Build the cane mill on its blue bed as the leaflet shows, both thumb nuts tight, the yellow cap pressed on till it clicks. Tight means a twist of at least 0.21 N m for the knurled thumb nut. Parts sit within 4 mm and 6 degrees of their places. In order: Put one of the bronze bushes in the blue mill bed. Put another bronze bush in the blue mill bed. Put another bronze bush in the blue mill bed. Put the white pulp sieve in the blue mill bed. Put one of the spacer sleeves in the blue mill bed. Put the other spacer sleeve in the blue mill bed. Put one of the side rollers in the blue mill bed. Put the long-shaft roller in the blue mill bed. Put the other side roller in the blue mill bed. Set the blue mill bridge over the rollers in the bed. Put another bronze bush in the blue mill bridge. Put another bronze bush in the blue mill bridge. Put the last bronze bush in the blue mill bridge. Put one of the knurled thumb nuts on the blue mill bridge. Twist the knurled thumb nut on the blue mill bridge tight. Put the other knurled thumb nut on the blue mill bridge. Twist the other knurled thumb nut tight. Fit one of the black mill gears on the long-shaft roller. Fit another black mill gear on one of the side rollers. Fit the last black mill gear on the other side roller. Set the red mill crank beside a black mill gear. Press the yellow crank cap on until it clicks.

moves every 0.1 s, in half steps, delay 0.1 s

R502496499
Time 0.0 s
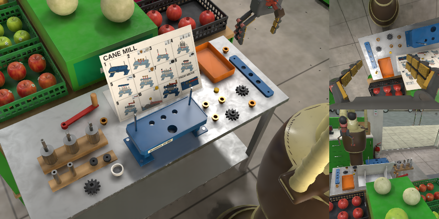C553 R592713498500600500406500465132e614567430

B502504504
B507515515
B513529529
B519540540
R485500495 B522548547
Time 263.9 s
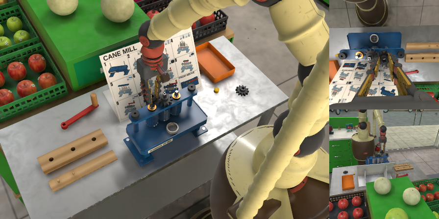C553 R497739448500600500416500446026e557594404

R504504499
hold
hold
hold
R502498501
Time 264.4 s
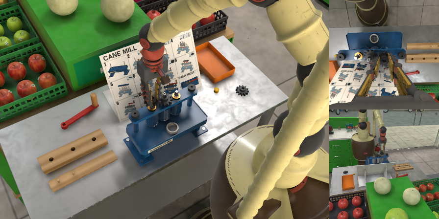C553 R498740448500600500416500446026e556595405

hold
R502500499
R502502499
R504504499
R502504499
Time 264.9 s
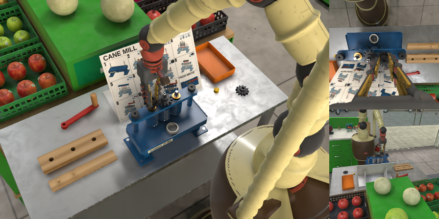C553 R497742448500600500416500446026e555596405

R502504499500502500500
R502504501
R504506499500502500500
R504506499
R504504499500502500500
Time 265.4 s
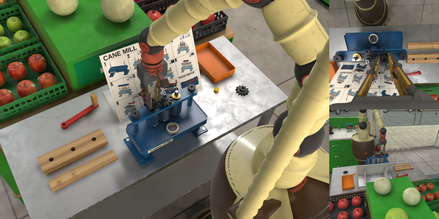C553 R497744448500600500415500447026e554597406

R502504499
R502504499
R502504499
R504504499
R504504499
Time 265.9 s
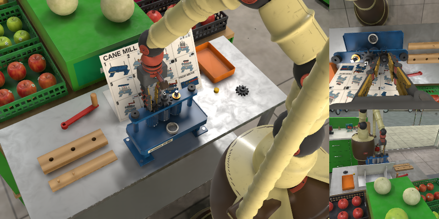C553 R497747448500600500415500448026e553598407

R502504499500500500514
hold
hold
hold
hold
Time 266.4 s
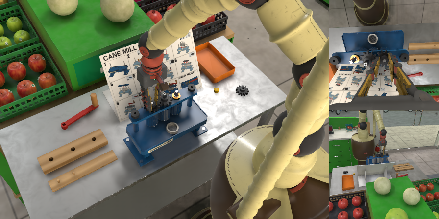C553 R497748448500600500415501448028e552599408

hold
hold
hold
hold
hold
R506464500
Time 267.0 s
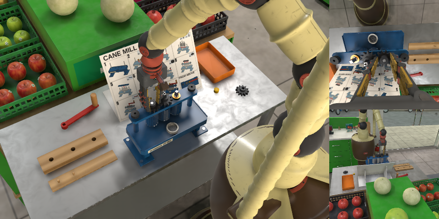C553 R497748448500600500415501448040e552599408

R513432504
R537422522499500502500
R566434537
R585456550
R594478557501498498503
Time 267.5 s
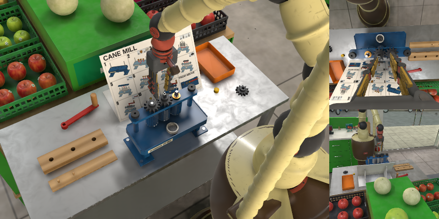C553 R507733454499600500415499448040e563592404

R595494560501498498500
R595502558
R598510556
R598516556
R596524556
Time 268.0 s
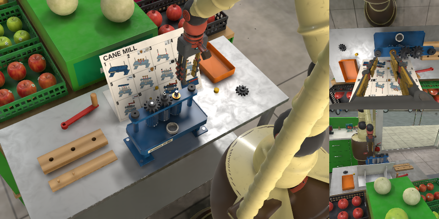C553 R532733469499600500415499447043e573590407

R594534555501498498500
R590544554
R588550554
R585556550
R584560546
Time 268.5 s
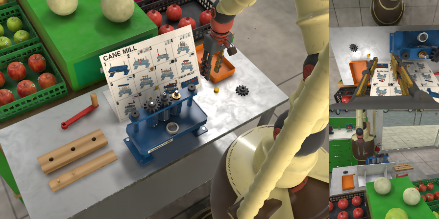C553 R556744484499600499416498446043e578595419

R581564545502498499500
R577566544
R575570543
R575570543
R577570544
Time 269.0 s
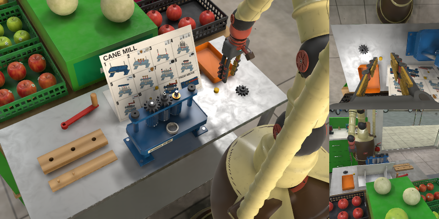C553 R576763497499600499416498445043e585606437

R577568544
R575568543
R573566541503498497500
R563564533
R546558526
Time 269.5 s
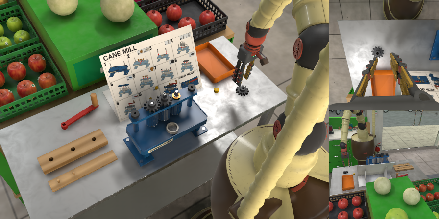C553 R596781509499600499417499445043e595621454

R527550514
R511542503
R502526499
hold
R499498498502500501500
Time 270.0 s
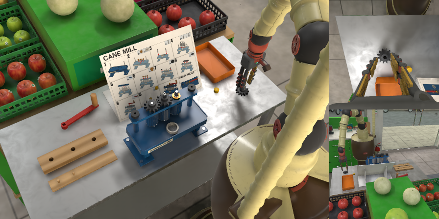C553 R602792512500600500417500445043e599632461

hold
hold
hold
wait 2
R497496497
hold
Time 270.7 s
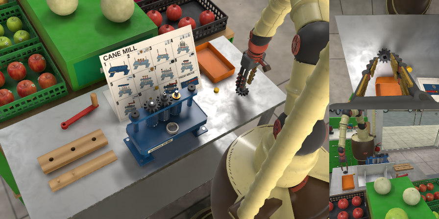C553 R601792512500600500417500445043e599632461

hold
R499496498
hold
R499498498
R499510498
R499524498
R499530496
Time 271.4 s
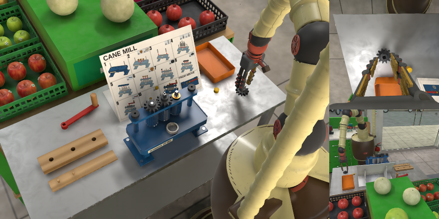C553 R601793512500600500417500445043e599633462

R499528498
R499514498
hold
R499498496
R501498496500498500460
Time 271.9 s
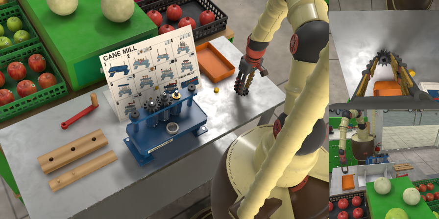C553 R601799512500600500417500445043e598637464

R501498498500498500460
R499498498500500500460
R499498498
hold
R501498498500500500460
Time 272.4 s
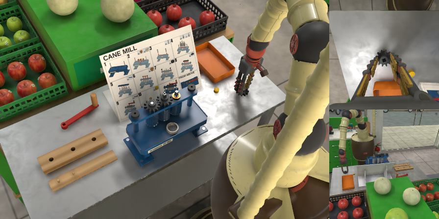C553 R601799512500600500417500444041e598637464

hold
hold
hold
hold
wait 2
R497470497
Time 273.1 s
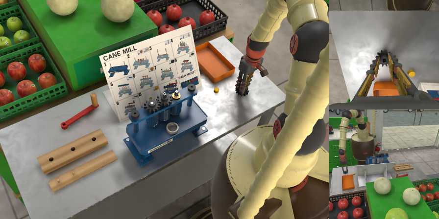C553 R601799512500600500417500444026e599637464

R492444493
R477424485
R461420472
R445416467500502500500
R435418460
